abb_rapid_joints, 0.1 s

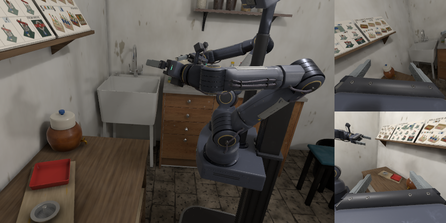R joints 11 -24 -19 126 62 80 56, 307 -193 495, 49 87 -7, 85 -47 23, 110. L joints 9 -37 -19 118 57 61 67, 320 283 567, 83 -55 -7, -53 -74 -41, 110. Torso joints 575. Base. Camera 107 1060 756, 21 -89 -41, -97 -25 6
T_ROB_R: MoveAbsJ [10.8,-23.9,-19.2,126.0,62.4,80.5,55.7], vmax, fine, tool0;
T_ROB_R: g_MoveTo 110.0;
T_ROB_L: MoveAbsJ [9.1,-37.4,-19.2,117.8,56.5,60.7,66.5], vmax, fine, tool0;
T_ROB_L: g_MoveTo 110.0;
Set_torso [574.7];
Set_base [0.0,0.0,0.0];

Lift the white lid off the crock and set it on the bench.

T_ROB_R: MoveAbsJ [10.8,-24.0,-19.1,126.0,62.4,80.5,55.7], vmax, fine, tool0;
Set_base [0.0,0.0,0.2];
